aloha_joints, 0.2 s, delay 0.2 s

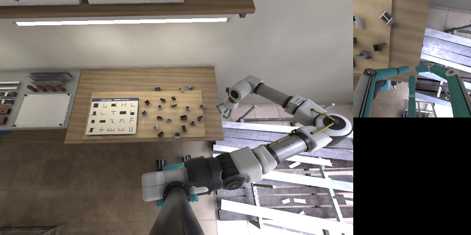R joints -33 106 16 115 -85 69 -31, 379 -380 1022, -1 0 -100, -49 -87 0, 16, tips 0 -14 199, 13 8 199, -13 7 199. Torso joints 472. Base. Camera 32 -19 1972, 36 -5 -93, -14 -99 -1
[-0.568, 1.850, 0.284, 1.999, -1.480, 1.207, -0.533, 0.09, 0.000, -0.014, 0.199, 0.013, 0.008, 0.199, -0.013, 0.007, 0.199, 0.472, 0.000, 0.000, 0.000]

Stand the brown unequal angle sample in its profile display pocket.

[-0.649, 1.858, 0.314, 1.982, -1.498, 1.155, -0.966, 0.10, 0.000, -0.015, 0.199, 0.013, 0.008, 0.199, -0.013, 0.007, 0.199, 0.473, 0.000, 0.000, 0.000]
